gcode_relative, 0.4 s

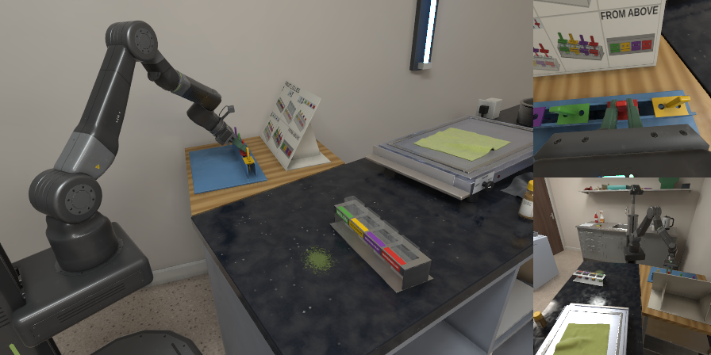R 706 167 883, 60 -29 -74, -44 -90 0, 15. Base. Camera 4 -862 1366, 55 70 -45, 76 -64 -8

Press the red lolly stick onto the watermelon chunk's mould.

G91 G1 X-0.4 Y-0.2 Z44.2 A0.0 B0.0 C0.0 S0.0
